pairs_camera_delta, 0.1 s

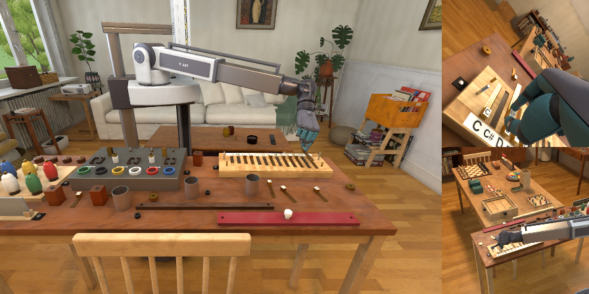R 319 -1 812, -19 93 32, 2 33 -94, 0, tips 15 39 122, 16 63 122, 7 32 71, -8 29 64, -17 31 57. Base. Camera 426, 2 -90 -44

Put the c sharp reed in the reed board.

position x=+1 y=+7 z=+6 rotation rx=+0.3 ry=+0.0 rz=+0.0 grip=+1 thumb thumb_x=+2 thumb_y=+15 thumb_z=-6 index index_x=+2 index_y=-14 index_z=-4 middle middle_x=+0 middle_y=+0 middle_z=+0 ring ring_x=+0 ring_y=-1 ring_z=-1 little little_x=+1 little_y=+0 little_z=+1 | base forward=+0 left=+0 turn_left=+0.0
